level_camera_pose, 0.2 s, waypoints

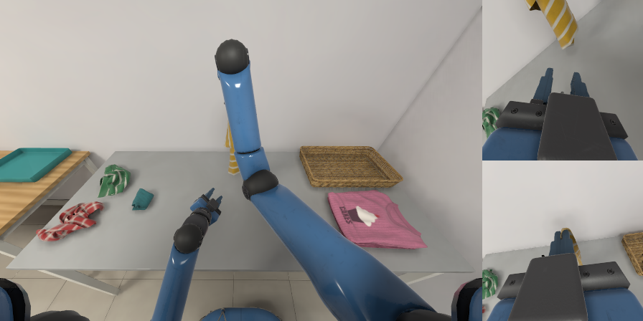R -23 160 631, -1 38 92, 100 0 1, 2. L -107 546 392, 18 37 91, 67 63 -39, 36. Base. Head 0 42. Camera 1601, 0 67 74, 100 0 0
R494540408499538592600500501002 L473637348518537591567563461036 B500500500 E500500

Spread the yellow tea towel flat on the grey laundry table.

R494540408503537593600501496000 L474636348511537592556574464036 E500501
